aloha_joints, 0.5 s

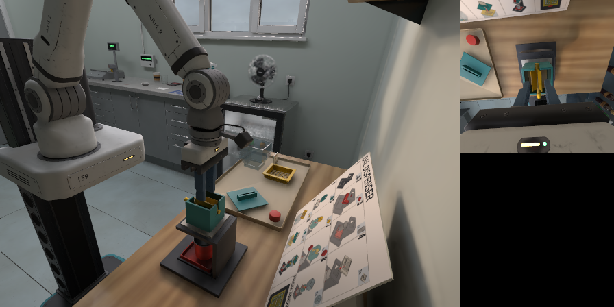R joints -2 28 112 -1 40 2, 545 18 1027, 0 -1 -100, 3 -100 1, 30. Torso joints 608. Base. Camera 791 -349 1322, -42 81 -42, 88 47 4
[-0.042, 0.494, 1.962, -0.020, 0.690, 0.032, 0.27, 0.608, 0.000, 0.000, 0.000]

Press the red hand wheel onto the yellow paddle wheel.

[-0.161, 0.457, 1.978, -0.124, 0.556, -0.332, 0.33, 0.608, 0.000, 0.000, 0.000]
